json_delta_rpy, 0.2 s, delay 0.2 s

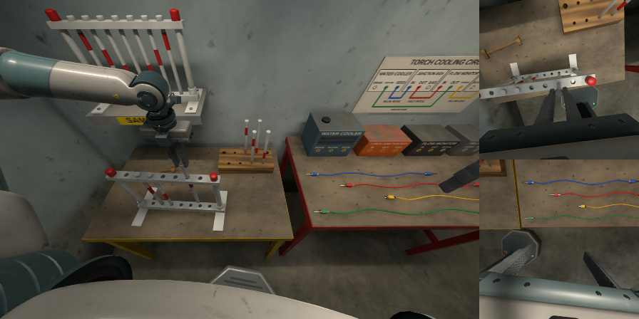R 411 -537 481, 0 0 -100, 0 -100 0, 128. L 452 267 389, -1 0 -100, 10 -99 0, 20. Base. Camera 131 11 826, 64 10 -76, 15 -99 0

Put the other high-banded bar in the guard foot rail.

{"left": {"position": {"x": 0.1, "y": 0.0, "z": -1.0}, "grip": 0.00}}
